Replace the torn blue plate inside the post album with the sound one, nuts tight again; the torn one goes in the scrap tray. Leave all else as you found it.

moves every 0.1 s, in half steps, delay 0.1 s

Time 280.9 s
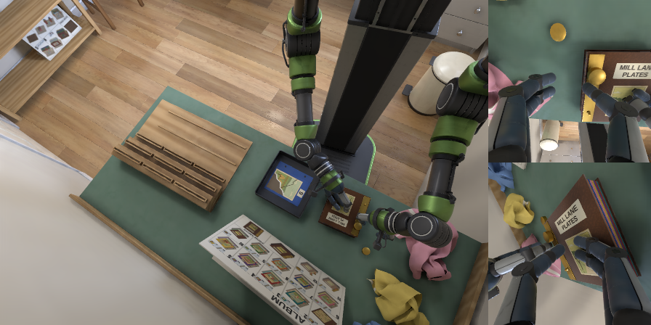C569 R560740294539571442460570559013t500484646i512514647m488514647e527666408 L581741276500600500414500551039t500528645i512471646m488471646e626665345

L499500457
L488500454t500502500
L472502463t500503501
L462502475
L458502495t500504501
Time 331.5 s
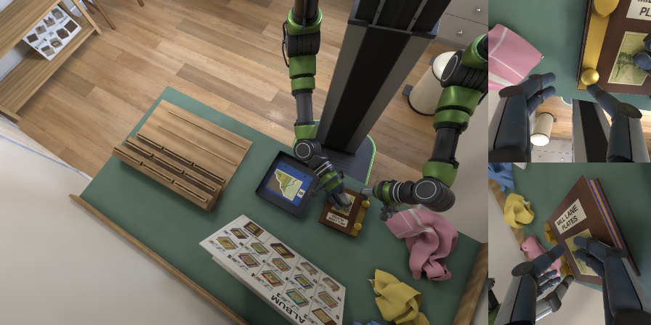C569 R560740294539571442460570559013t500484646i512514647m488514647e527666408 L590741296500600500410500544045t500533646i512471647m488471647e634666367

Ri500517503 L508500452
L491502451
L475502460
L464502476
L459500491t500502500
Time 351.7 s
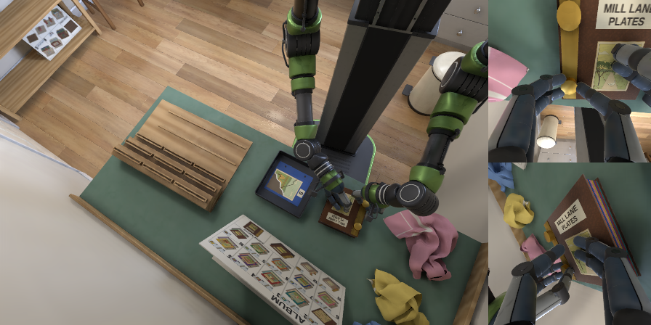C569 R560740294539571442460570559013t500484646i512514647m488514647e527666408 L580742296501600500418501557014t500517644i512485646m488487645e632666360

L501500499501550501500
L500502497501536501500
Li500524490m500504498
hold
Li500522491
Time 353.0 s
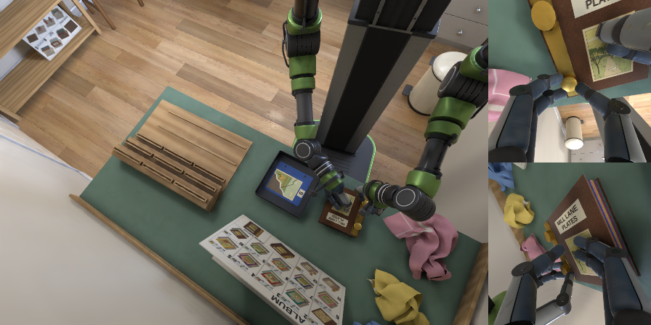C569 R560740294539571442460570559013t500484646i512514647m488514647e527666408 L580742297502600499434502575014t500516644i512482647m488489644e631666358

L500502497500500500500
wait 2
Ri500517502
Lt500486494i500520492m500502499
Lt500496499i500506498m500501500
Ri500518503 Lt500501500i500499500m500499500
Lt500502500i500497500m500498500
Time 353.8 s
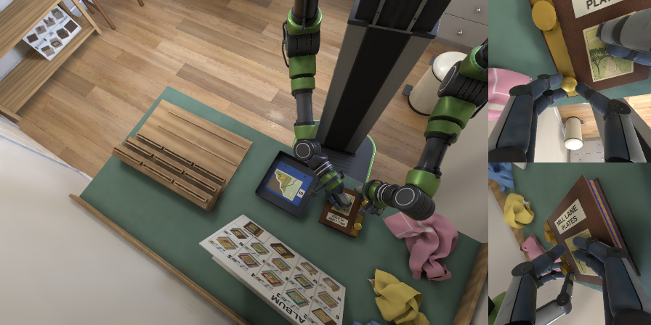C569 R560740294539571442460570559012t500484646i512513646m488514647e527666408 L580742297502600499434502575016t500518645i512482647m488488645e631666358

Lt500503500i500496500m500496500
Ri500519504 Lt500504500i500494500m500494500
Lt500508500i500491500m500489501
Rm500521504 L499500499t500506501i500492500
Li500497500m500493502
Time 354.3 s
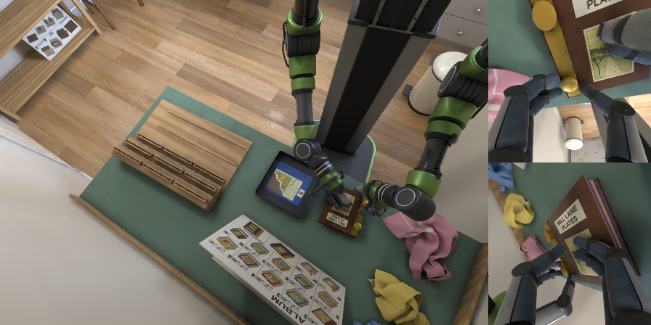C569 R560740294539571442460570559012t500484646i512514647m488514647e527666408 L581742297502600499434502575032t500525645i512473647m488479645e631666358

Lm500496501
Li500502500
hold
Rm500520503 L500498497
L499486496501504501500
L495476488501498501500
L488474478501482501500
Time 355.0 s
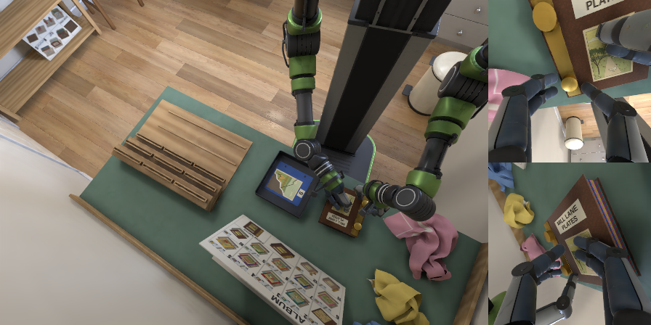C569 R560740294539571442460570559013t500484646i512514647m488514647e527666408 L580740296501600499435501576035t500527646i512474647m488475646e631666358

L483480467501464501500
L478490458501450501500
L477496454501444501500
L477498454500440500500
L477498454500440500500
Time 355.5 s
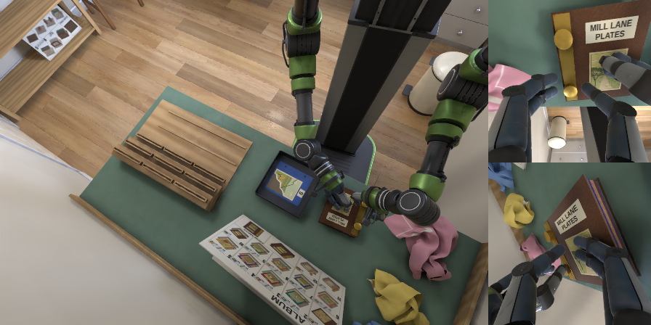C569 R560740294539571442460570559013t500484646i512514647m488514647e527666408 L576737289501600500414500550035t500527646i512474647m488475646e629666355

L477500454500440500500
L470498440499436501500
Rt500501499m500519503 L464498427499432499500t500501500
R509530525m500518503 L462500419500430497500
R497504494500500500500t500504498 L497504494500500500500t500502500i500501500m500501500
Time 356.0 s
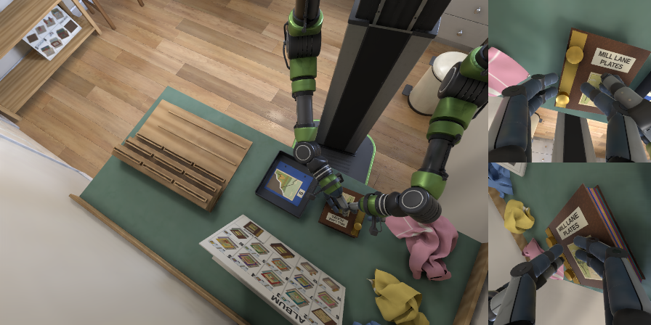C569 R557740290537573443462568563017t500480647i512514647m488515647e528666404 L574738286497600499403497523033t500524645i512474647m488475646e631666358

Rt500506498
Rt500508498 Lt500504500
Rm500515503
Ri500515503m500513503
Ri500513503m500512503 L504500504
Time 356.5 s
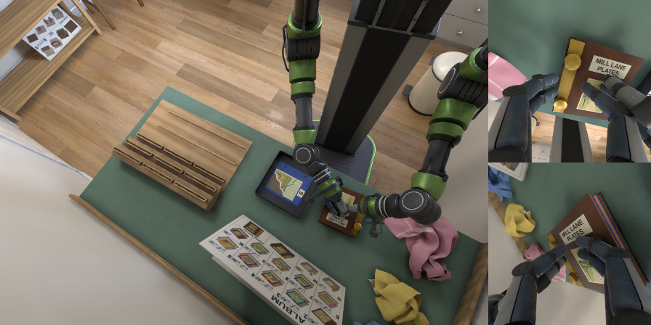C569 R557740289538574444464567564014t500487645i512518647m488519647e527666405 L574738286496600499404497527034t500527645i512475647m488475646e631667358

Ri500512503m500511503 L510498502
Rt500499501i500511503m500509503 L521498500503498497500
Rt500498501i500510503 L533494497503494494500
R500508506i500509502m500507502 L541492495503492494500t500499500
R500502506t500498500i500509502m500507502 L544488490505488493500
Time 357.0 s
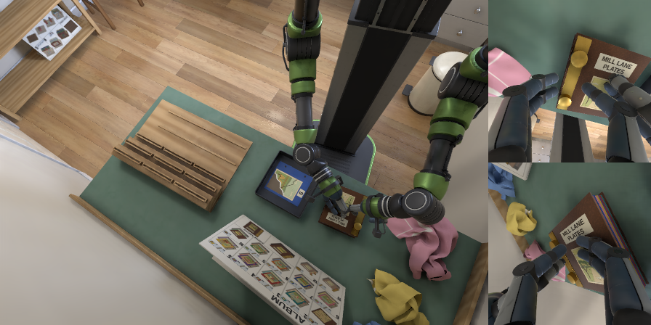C569 R557740289538573443463568563015t500486645i512518648m488519648e527666406 L578737286498600500403498524035t500527645i512475647m488475646e631667359

R501496507i500508502m500506502 L543488488503486492500
R505492514497498500500i500507502m500505502 L529492490t500499500
R509494522494496500500i500505501m500503501 L516496497502494496500
R513500529490494501500i500502500m500501500
R514506530489494502500i500499500m500498499
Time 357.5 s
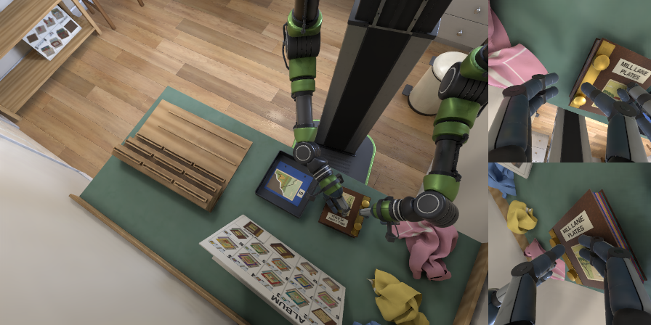C569 R558739292538572442461570560021t500485645i512522649m488522649e527666409 L584736284502600502402501517033t500526645i512475647m488475646e631667359

R511512525i500498499m500496498
R506516516i500497499m500496498
R502514509497498500500i500497499m500496499
hold
Ri500501500
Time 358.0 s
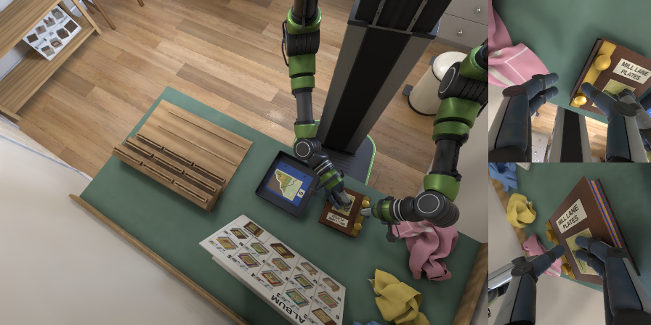C569 R560740295539570440459572557013t500485645i512515647m488514646e527666410 L584736284502600502402502517033t500526645i512475647m488475646e631666359

Ri500502500
R501506501
Ri500503501
Rm500504501
Rm500505501
Ri500504501
Rm500506501
hold
Ri500504502m500506502
Ri500504502m500507502 L501498504
Ri500504502
Ri500504501m500507502 L501498504
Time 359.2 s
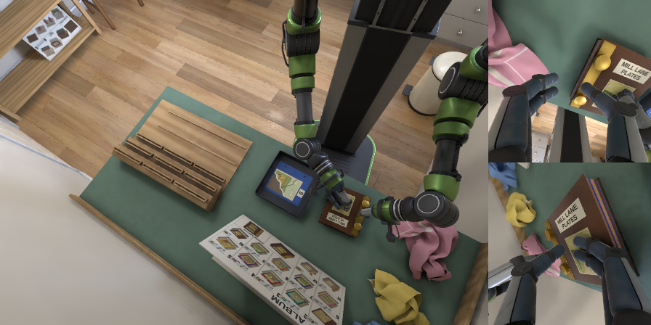C569 R560740295539570440459572556012t500485645i512514647m488513646e527666410 L584736284502600502402502517033t500526645i512475647m488475646e631666359

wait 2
Rm500507502
R501512501501502499500
R501518501503502497500m500508501
R501522501504502496500
R501524501504502496500m500509502
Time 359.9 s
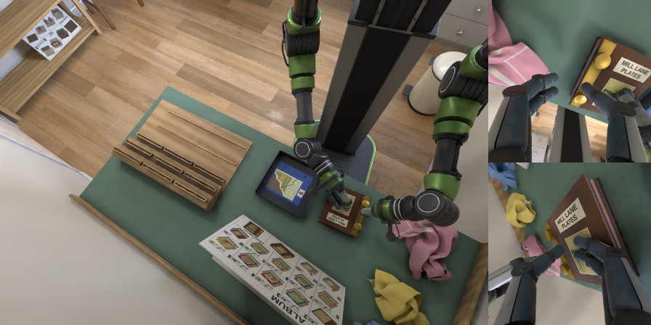C569 R560740295539570440459571557011t500485645i512513647m488512646e527666409 L584735284502600502402502517033t500526645i512475647m488475646e631666359

R501524501i500506501
R501524501i500508502
R503526500i500510502m500513504
Ri500511503m500514504
Ri500513503m500516504
Ri500514504m500517505
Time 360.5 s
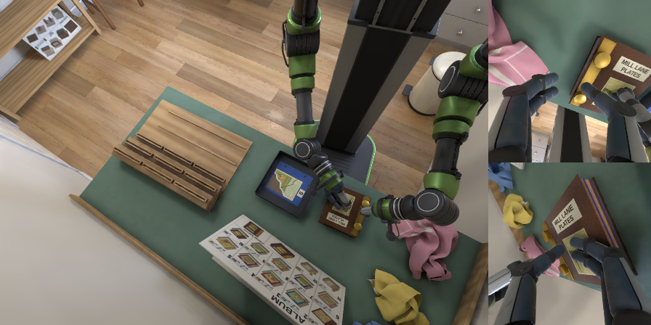C569 R559741295539571442460570559008t500485645i512509645m488510645e527666409 L584735285502600502402502517033t500526645i512475647m488475646e631666359

Ri500515504m500518505
Ri500516505m500519505
Ri500517505m500519505
Ri500518505m500520505
Ri500518504m500520504 L499500493500498500500t500501500i500499500m500499500
R503528500i500518504m500521504 L490502482500490500500
Ri500518504 L480504469499482501500
Ri500519504m500521504 L468506456497474503500
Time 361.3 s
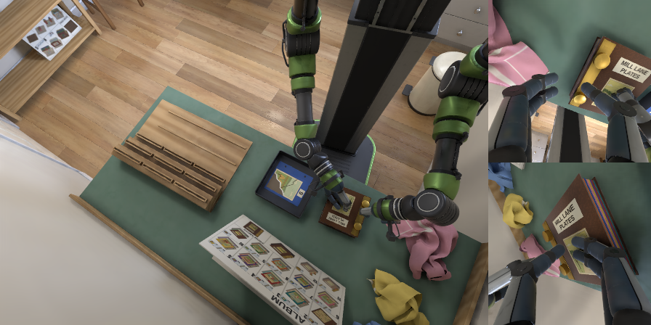C569 R560741295539571442460570559010t500485645i512512646m488512646e527666409 L583735283502600502401502515035t500527645i512475647m488475646e631666358

R503526503 L461506451497470503500
Ri500519503m500522504 L454506458497472503500
Ri500519503 L452508473497478503500
Ri500519503 L454510491499486501500
Ri500519503 L462512502
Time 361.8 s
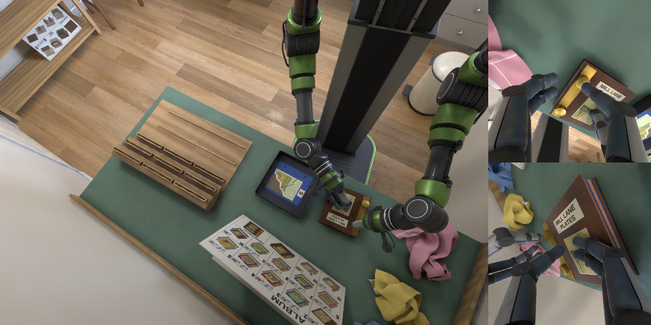C569 R560741294539571442460570559011t500485645i512513647m488513647e527666409 L575737276500600500400500496035t500527645i512474647m488475646e628666353

Ri500520503m500522503 L474518504
L487520504
hold
Rm500521504
Rm500521504
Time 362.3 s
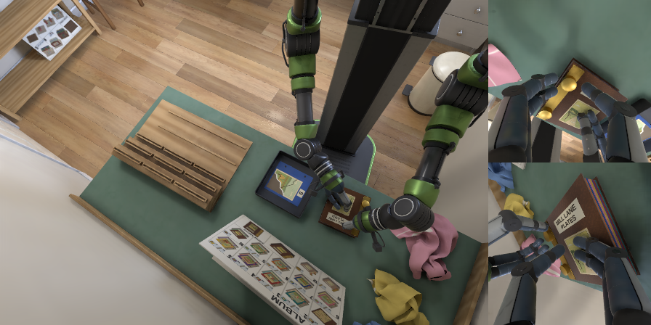C569 R560740294539571442460570559013t500485645i512514647m488514647e527666409 L570740277500600500400500494035t500527645i512474647m488475646e627666352

R501528504
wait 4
Ri500519504 L500502497
L499502496
hold
hold
Rm500520504 L500502497
hold
Ri500518503
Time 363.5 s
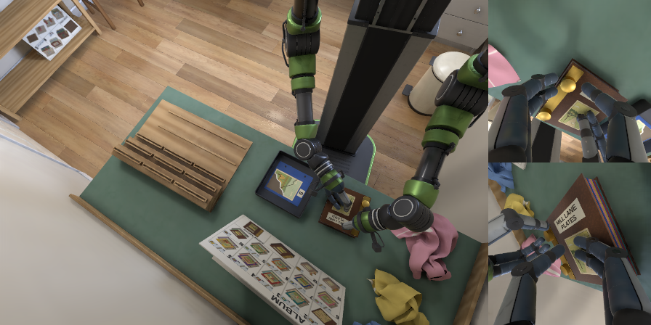C569 R560740294539571442460570559013t500485645i512515647m488515647e527666409 L570740276500600500400500494035t500527645i512474647m488475646e627666351

Lt500495500i500506500m500504500
L501506499
L500510500t500495500m500504500
L500512500t500495500i500506500m500504500
Rm500519504 L500510500t500495500i500506500m500504500
Lt500495500i500506500m500504500
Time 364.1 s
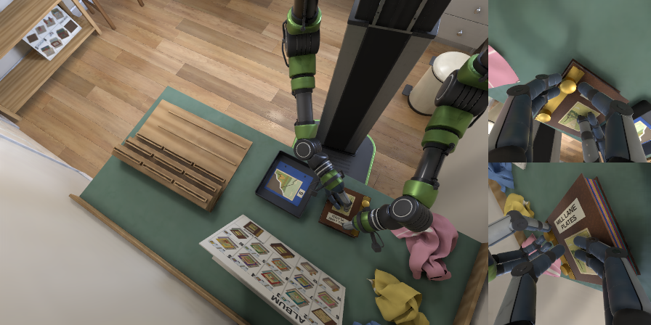C569 R560740294539571442460570559013t500485645i512515647m488515647e527666409 L570741277500600500400500494021t500519645i512483647m488480646e627666351

Lt500495500i500506499m500504500
Lt500501500i500501499m500504500
Lt500493497i500506498m500505499
Ri500517503 Lt500484493i500513495m500511496
Lt500476488i500519492m500516493
hold
Lt500478490m500516494
Lt500479490
L500502500499506501500
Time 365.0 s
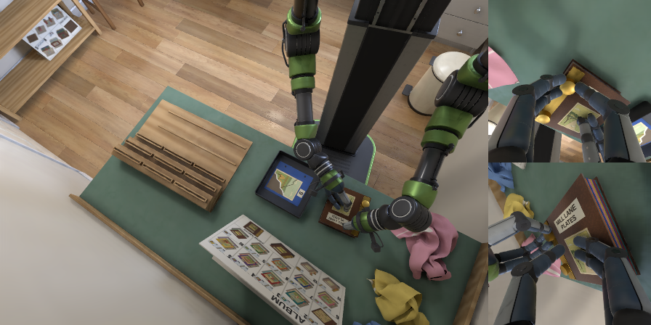C569 R560740294539571442460570559013t500485645i512514647m488514647e527666409 L570742277500600500400500494014t500516644i512486646m488483646e627666351

L500502500500518503500
R501526504 L500502500501530501500
L500502500501538501500
L500502500500540500500
Rm500519503 L501502501500542500500
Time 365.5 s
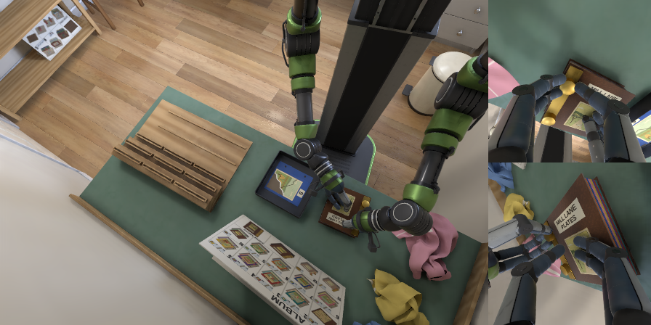C569 R560740294539571442460570559013t500485645i512514647m488514647e527666409 L570742277500600500401500513014t500516644i512486646m488483646e626666349

L503502500500542500500
L501502499500542500500
L501502499500542500500
L501500499500544500500
Rm500518503 L502500496500538500500
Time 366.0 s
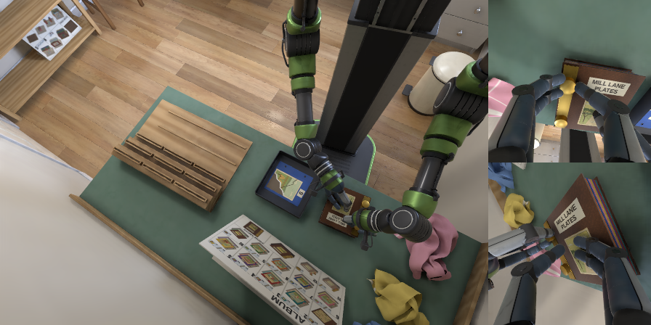C569 R560740294539571442460570559013t500485645i512514647m488514647e527666409 L570742277500600500410500544014t500516644i512485647m488484645e624665344

hold
hold
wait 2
Lt500483493i500516494m500511496
Ri500517502 Lt500493498i500506498m500504499
Lt500501500i500499500m500499500
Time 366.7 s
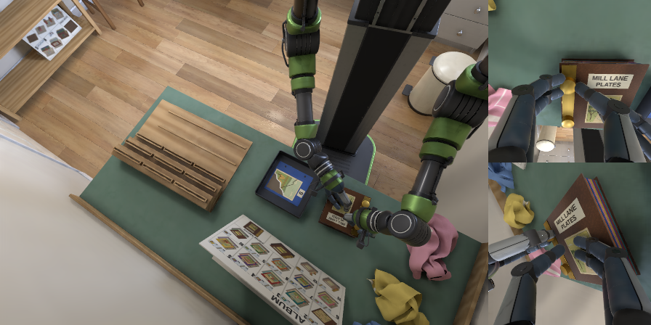C569 R560740294539571442460570559013t500485645i512514647m488514647e527666409 L570742277500600500414500550015t500516645i512485647m488484646e623665343

Lt500502500i500498500m500498500
Ri500517503 Lt500502500i500497500m500497500
Lt500503500i500496500m500496500
Lt500512500i500487500m500488500
L500502500t500523500i500480500m500480500
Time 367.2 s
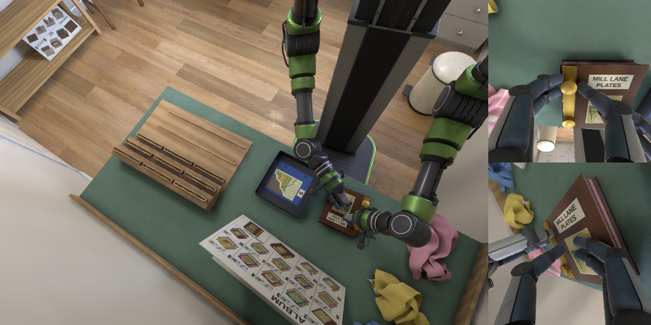C569 R560740294539571442460570559012t500485645i512514646m488514647e527666409 L570742277500600500414500551027t500523645i512479647m488478646e623665342

Lt500526500i500475499m500475500
Li500480499m500480500
Ri500518504 Lm500488500
Lt500503500i500494500
hold
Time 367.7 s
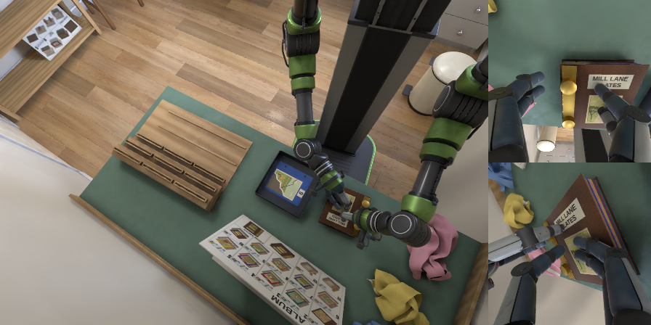C569 R560740294539571442460570559013t500485645i512514647m488514647e527666409 L570742277500600500414500551078t500548645i512453646m488453646e623665342

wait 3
L500498497
R498516507 L502490496501498501500
R497506508 L506478495500492500500
R495494510 L513464491500486500500
R491482514m500516503 L523452490500482500500
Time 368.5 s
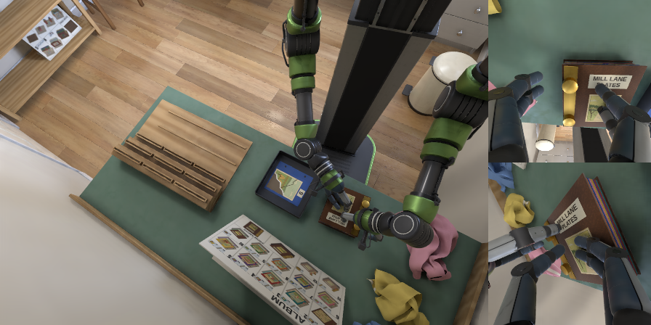C569 R560740294539571442460570559016t500485645i512518648m488518648e527666410 L571739276500600500412500548079t500548645i512452647m488453646e624665343

R482466522i500513502 L537444488500478500500
R470452530i500509501m500509501 L552438488500474500500
R458440538i500499500m500499500 L560432489500474500500
R450434543i500488498m500488498 L563428492500478500500
R445432550i500486497m500486497 L560424497500486500500
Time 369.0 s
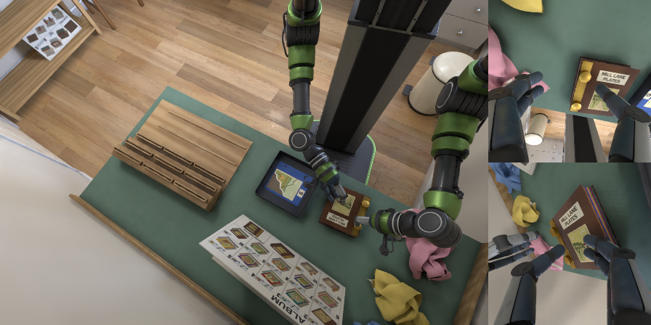C569 R553730300540571441461571559024t500485645i512526649m488526649e529664420 L581726273499600500405499532079t500548645i512452647m488453646e627666348

R445430555m500489497 L555422501500492500500
R447428558 L545430505
R450426561 L534444507
R460436555i500499500 L521464505
R469448544i500499500m500499500
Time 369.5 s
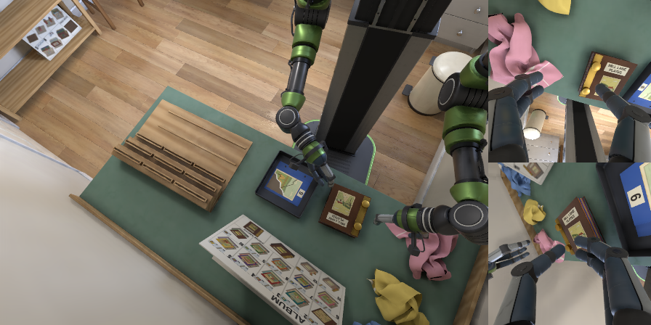C569 R542714313540570441461571559014t500485645i512515647m488515646e539659432 L590712273499600500404499529079t500548645i512452647m488453646e629666351

R482468527
hold
hold
hold
R500500503
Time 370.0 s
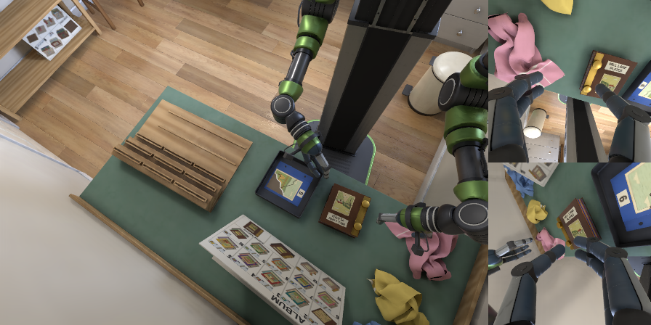C569 R540711315540570441461571559013t500485645i512515647m488515646e543658434 L590712273499600500404499529079t500548645i512452647m488453646e629666351

hold
hold
hold
L501498504
L500498506
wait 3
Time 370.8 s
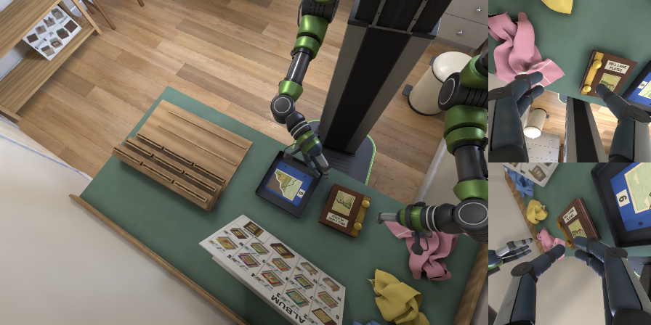C569 R540711315540570441461571559013t500485645i512515647m488515646e543658434 L590712274499600500404499529079t500548645i512452647m488453646e629666351

R497494506t500496500i500503500m500504500
R494488511t500488500i500512500m500512500 L501500501
R491484514t500480500i500520500m500520500
R491482517t500475500i500524500m500525500
R489480515t500475500i500526500m500525500
R491480517
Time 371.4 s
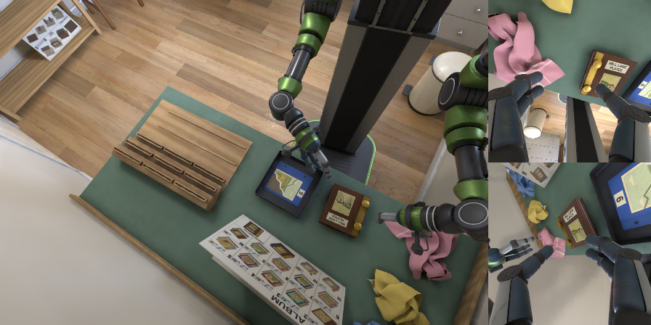C569 R539709318540570441461571559064t500458646i512539647m488540647e546657435 L590712274499600500404499529079t500548645i512452647m488453646e629666352

R489480515
R492480515
R491482514m500502500
R492482515
R494488511
